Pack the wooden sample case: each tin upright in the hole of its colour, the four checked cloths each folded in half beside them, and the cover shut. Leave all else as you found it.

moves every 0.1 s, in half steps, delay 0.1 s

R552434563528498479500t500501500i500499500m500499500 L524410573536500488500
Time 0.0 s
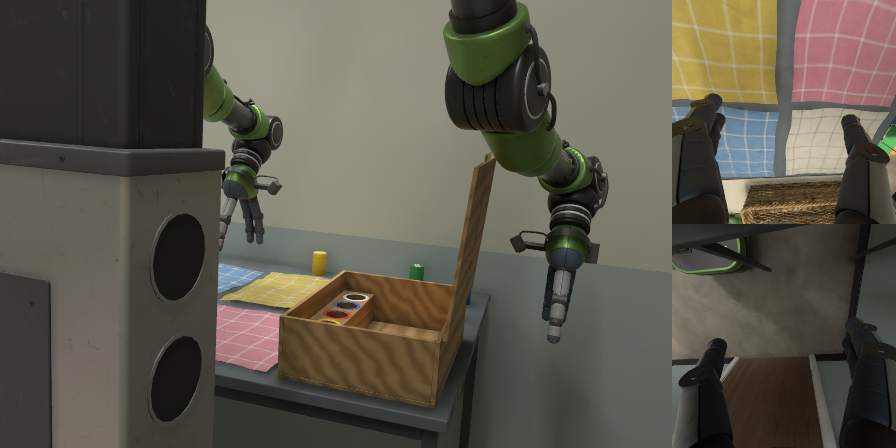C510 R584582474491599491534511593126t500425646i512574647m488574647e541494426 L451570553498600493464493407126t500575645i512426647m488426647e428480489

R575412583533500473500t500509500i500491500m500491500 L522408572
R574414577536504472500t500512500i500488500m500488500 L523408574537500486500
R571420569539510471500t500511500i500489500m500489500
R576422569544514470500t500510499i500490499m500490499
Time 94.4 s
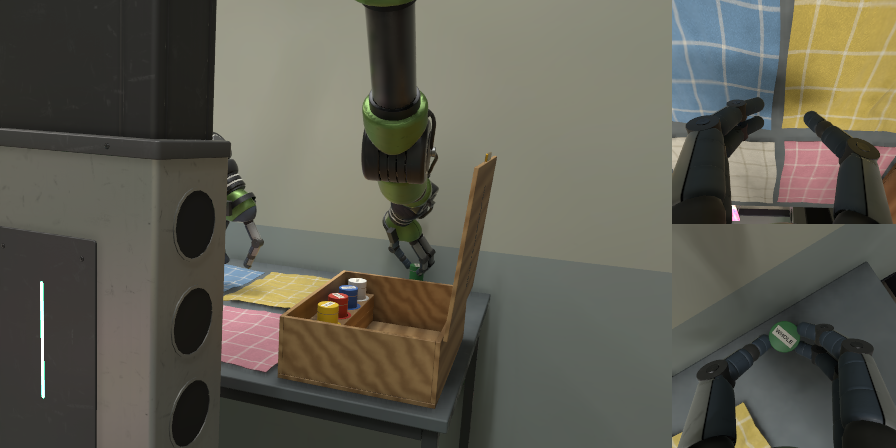C510 R548589598536586537571501430026t500478645i512523647m488519646e519515477 L446585572500600500593500464044t500531646i512470647m488470647e408532487

hold
Rt500507498i500493499m500495499
Rt500502499i500498499m500498499
Rt500499500i500501500m500501500
R507368554t500498500i500502500m500502500
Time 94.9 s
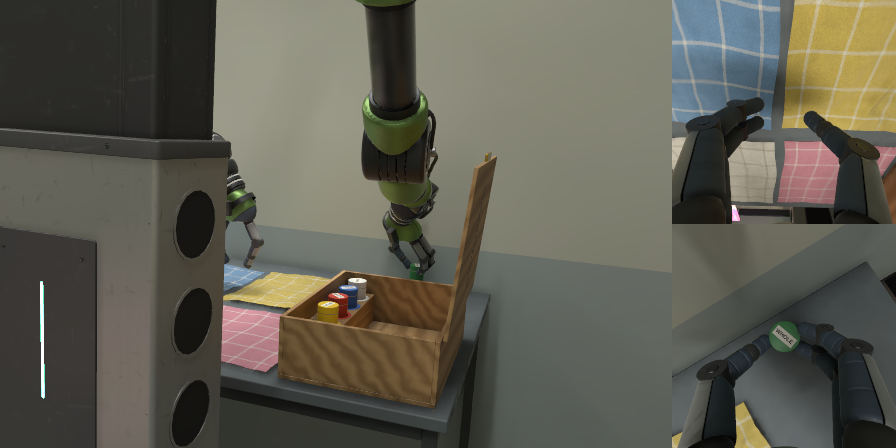C510 R548589598536586537571500430027t500477645i512523647m488519647e519515476 L446585572500600500593500464044t500531646i512470647m488470647e408532487

Rt500497500i500503500m500504500
Rt500496500i500504500m500505500 L499494502
Rt500493500i500506500m500509500
Rt500495500i500504500m500507500
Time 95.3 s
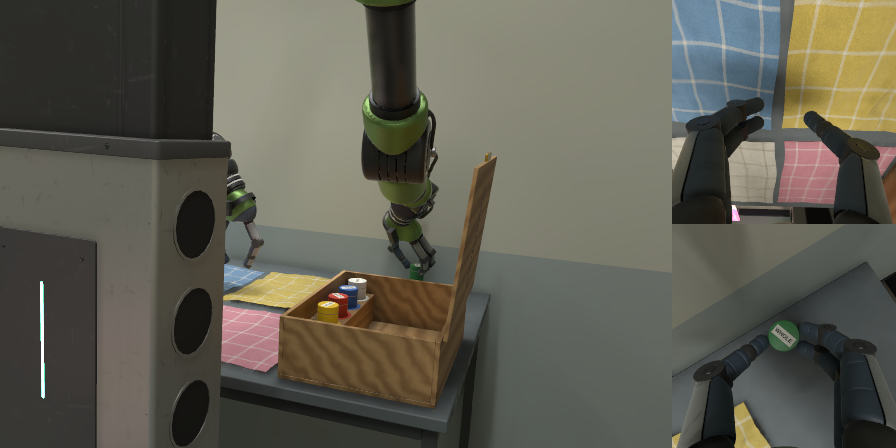C510 R548589598536586537571500430035t500473645i512527647m488524647e519515477 L446585572500600500593500464044t500531646i512470647m488470647e408532487

hold
hold
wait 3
R507366554 L502496501
R507368554531500494500 L502500501
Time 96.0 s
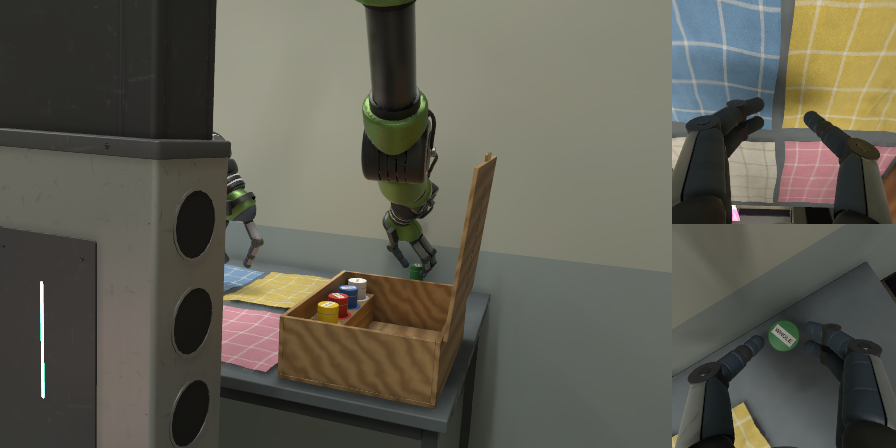C510 R548589598536586537571500430044t500469645i512530647m488530647e519515476 L446584572500600500593500464044t500531646i512470647m488470647e408532487

R506370551529500493500e517448564 L500508500e516488557
R505374549e514462561 L500516500e515498556
R506380547e515474559 L500524500e515508556
R505388544526498494500e515476559 L501528498e515508556
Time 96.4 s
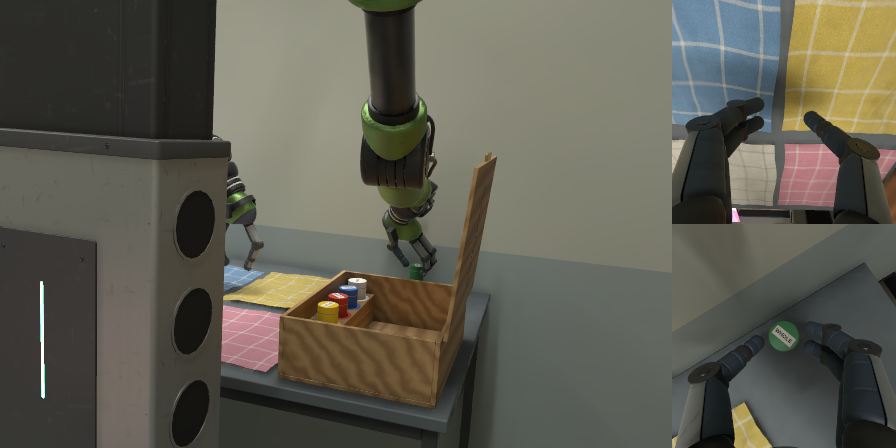C510 R548589597537585537571500429044t500469645i512530647m488530647e518518475 L446587572500600500593500464044t500531646i512470647m488470647e408535487

R506390542e517472560 L501528498e515508556
R506392542524500495500e516466562 L501522498e515502556
R506392542e517458564 L498514499e515494556
L498506499
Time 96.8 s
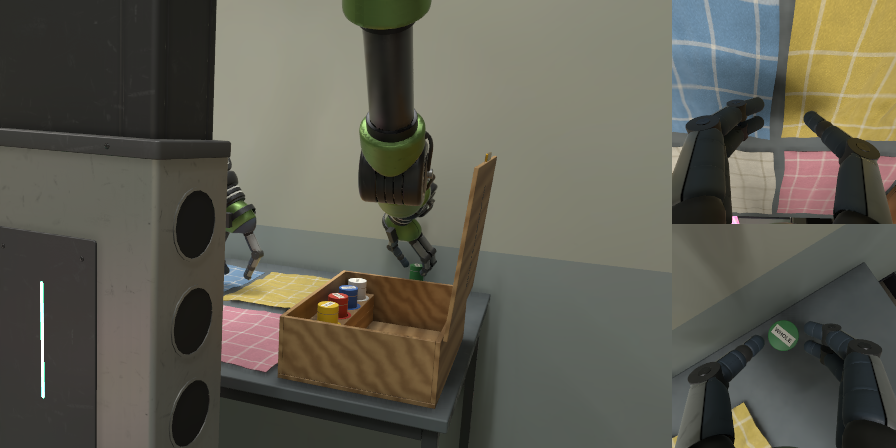C510 R548589597537586536570500429044t500469645i512530647m488530647e518524474 L446592572500600500593500464044t500531646i512470647m488470647e408539487

R504392541525498496500
hold
hold
hold
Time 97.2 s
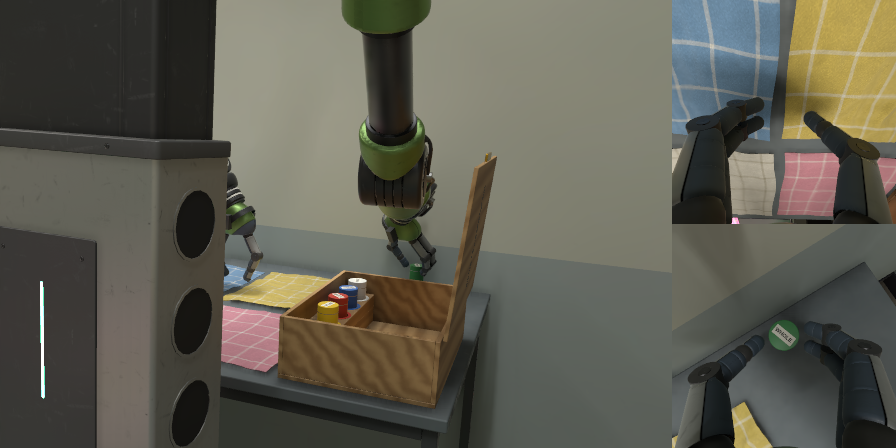C510 R548589598537586537571500429044t500469645i512530647m488530647e518524474 L446592572500600500593500464044t500531646i512470647m488470647e408540487

hold
R506396542
R508396543
R509396546526498494500
R510394549
R510392551
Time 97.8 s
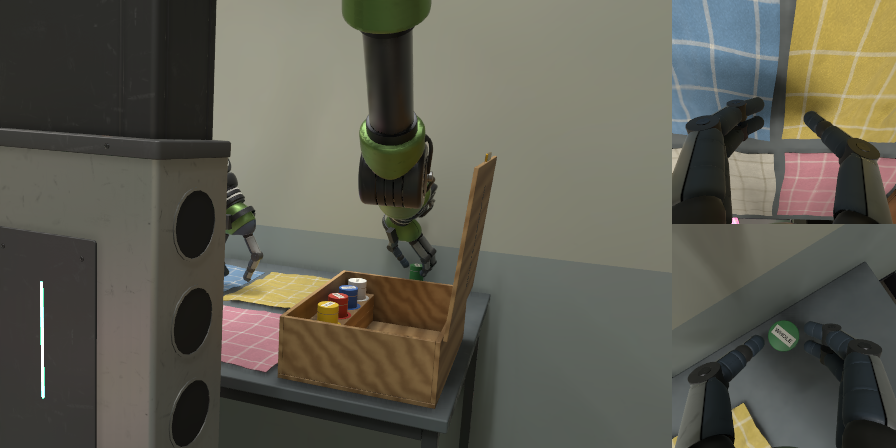C510 R548589598537586537571500429044t500469645i512530647m488530647e518524475 L446592572500600500593500464044t500531646i512470647m488470647e408540487

R510390551
R510388551
R509386551528498495500
hold
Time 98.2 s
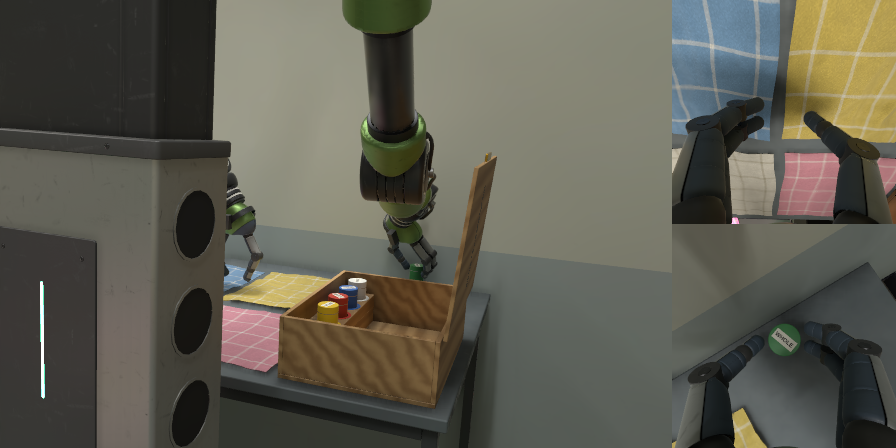C510 R549591599537586536571500429044t500469645i512530647m488530647e519522477 L446592572500600500593500464044t500531646i512470647m488470647e408540487

hold
hold
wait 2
R507374550
R506372551
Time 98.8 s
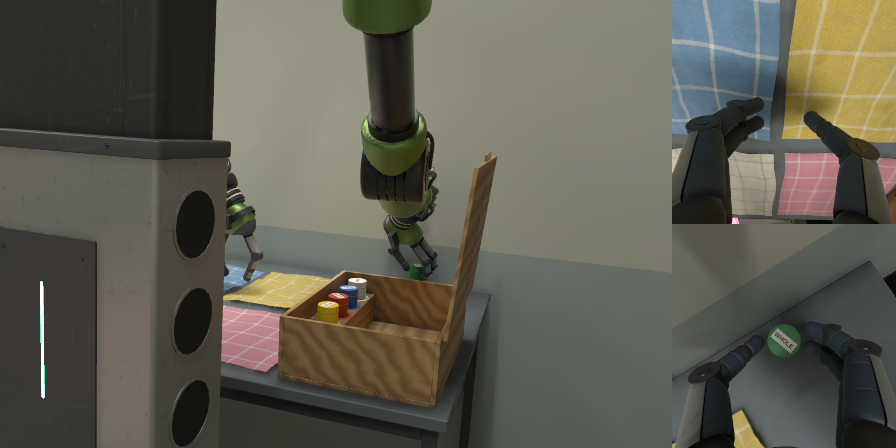C510 R549591599536586536571500429044t500469645i512530647m488530647e519522477 L446592572500600500593500464044t500531646i512470647m488470647e408540487

R506372551
R506372551
hold
hold
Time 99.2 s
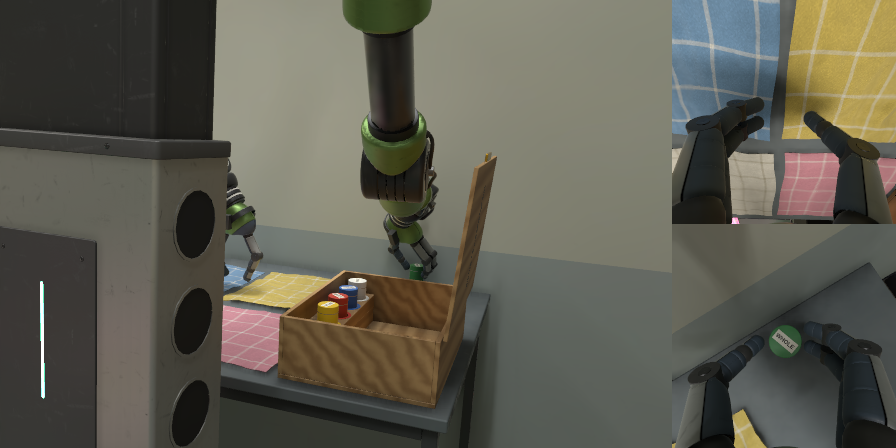C510 R549591599536586536571500429044t500469645i512530647m488530647e519522477 L446592572500600500593500464044t500531646i512470647m488470647e408540487

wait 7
R507378550
R507380550529498493500
R507380550
R505380549
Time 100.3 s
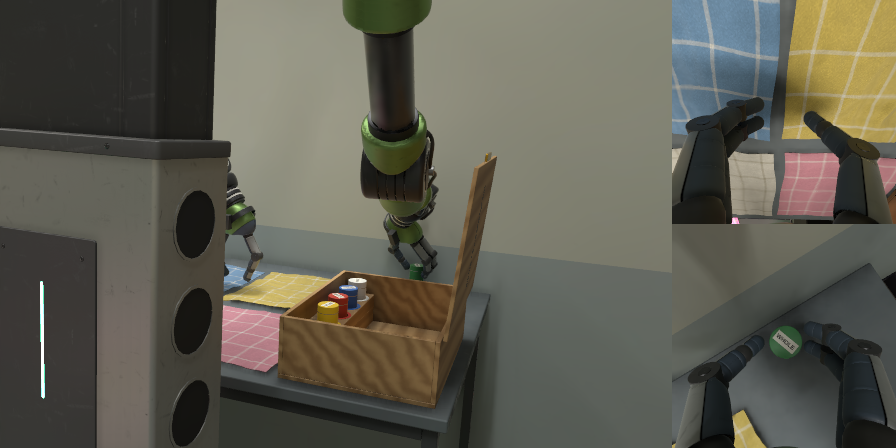C510 R549591599537586536571500429044t500469645i512530647m488530647e519522477 L446592572500600500593500464044t500531646i512470647m488470647e408540487

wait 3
R507376550
hold
Rt500505500i500494500m500495500
hold
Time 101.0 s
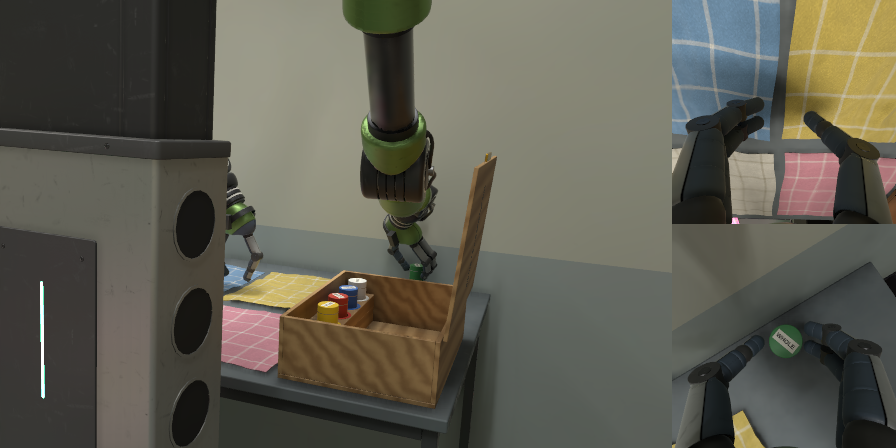C510 R549591599537586536571500429043t500469645i512530647m488530647e519522477 L446592572500600500593500464044t500531646i512470647m488470647e408540487

Rt500505500i500494500m500495500
Rt500505500i500494500m500495500
Rt500505500i500494500m500495500
Rt500505500i500494500m500495500
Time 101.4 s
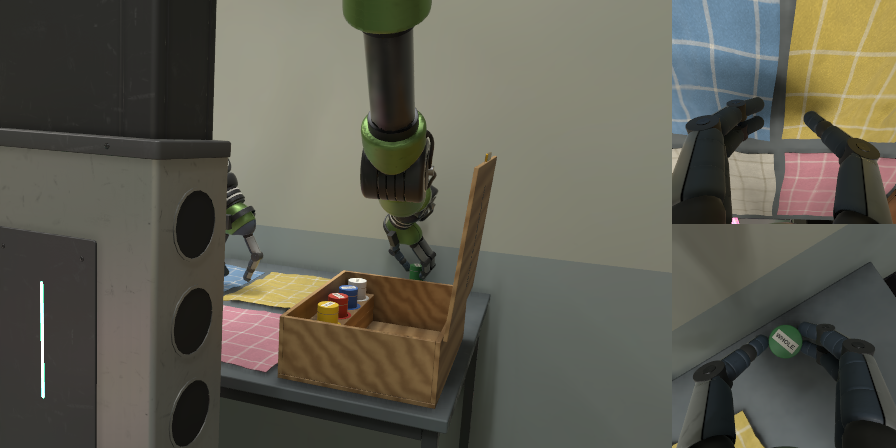C510 R549591599537586536571500429030t500476645i512522647m488524647e519522477 L446592572500600500593500464044t500531646i512470647m488470647e408540487

Rt500502499i500498499m500498499
Rt500507498i500495498m500495499
Rt500512496i500491497m500491497
Rt500513496i500490497m500490497
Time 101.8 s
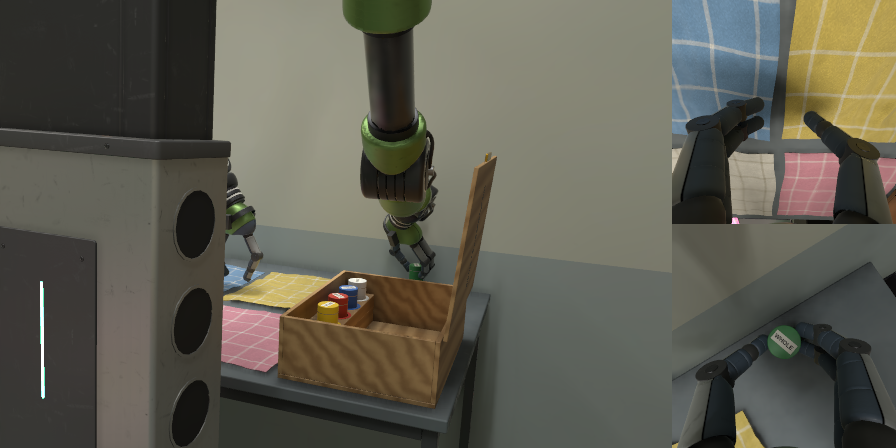C510 R549591599537586536571500429027t500478645i512521647m488522647e519522477 L446592572500600500593500464044t500531646i512470647m488470647e408540487

Rt500513496i500489497m500489497
hold
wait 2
R501378530526498494500
R493384508524498495500
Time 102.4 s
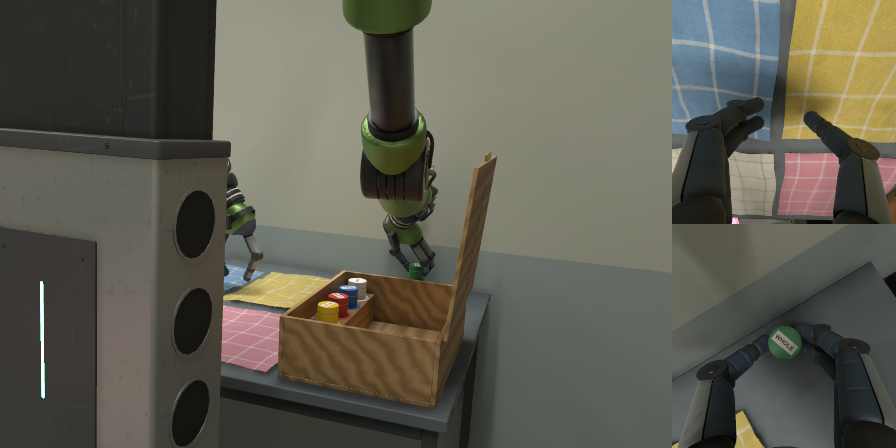C510 R549591599537586536571500429026t500478645i512520647m488522647e519522476 L446592572500600500593500464044t500531646i512470647m488470647e408540487

R480400470518494496500
R469420440513486498500
R462440420510480499500
R460460407508476498500
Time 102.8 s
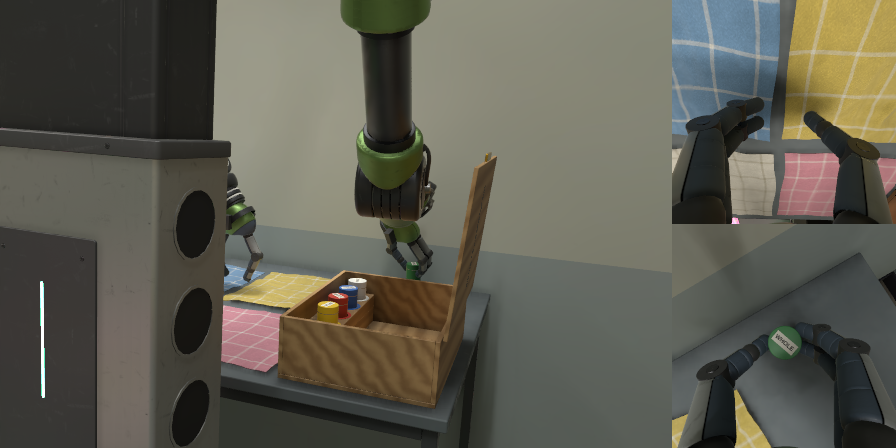C510 R545588589535586537574500432026t500478645i512520647m488522647e516532463 L446592572500600500593500464044t500531646i512470647m488470647e408540487

R459476402505476498500
R459488402503476499500
R463494413500480500500
R472496432500484500500
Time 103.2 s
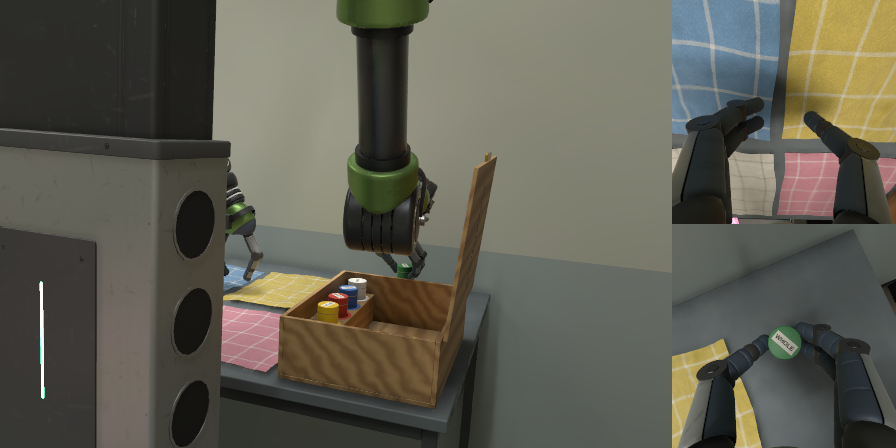C510 R538586573529585543582500443026t500478645i512520647m488522647e512540446 L446592572500600501593500464044t500531646i512470647m488470647e408539487

R481500455500490500500
hold
hold
hold
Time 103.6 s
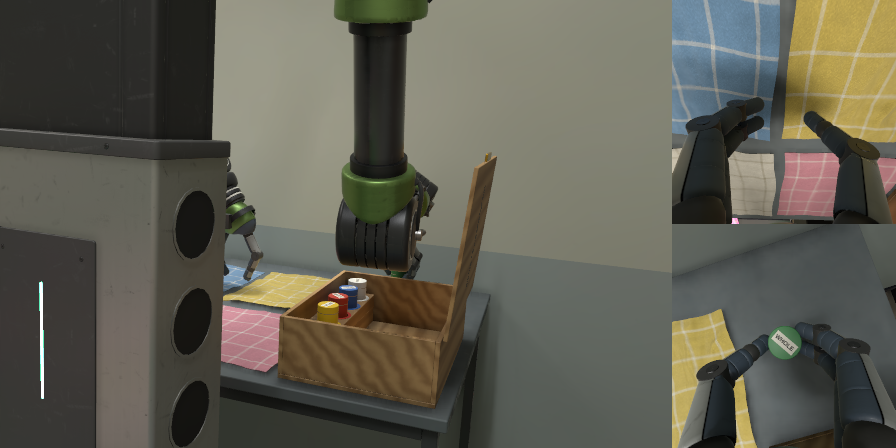C510 R535586566527585545585500448026t500478645i512520647m488522647e511541441 L446592572500600501593500464044t500531646i512470647m488470647e408539487

hold
hold
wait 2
R498504495
R498506495
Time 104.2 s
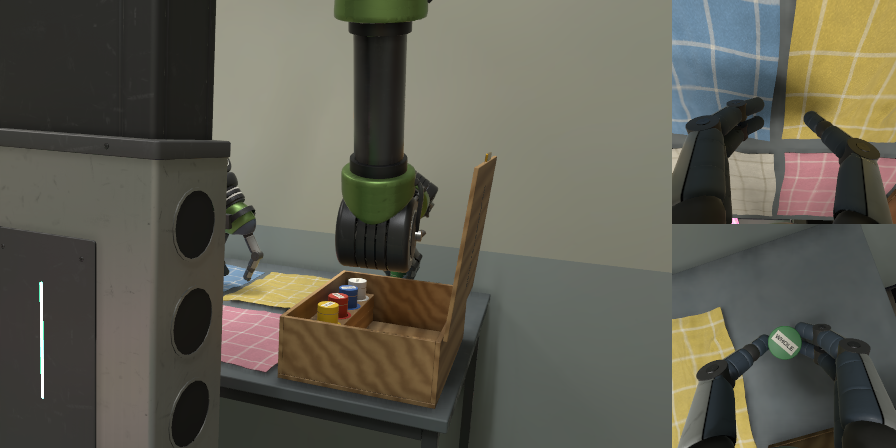C510 R535586566527585545585500448026t500478645i512520647m488522647e511541441 L446592572500600501593500464044t500531646i512470647m488470647e408539487

hold
R499504497
hold
hold
hold
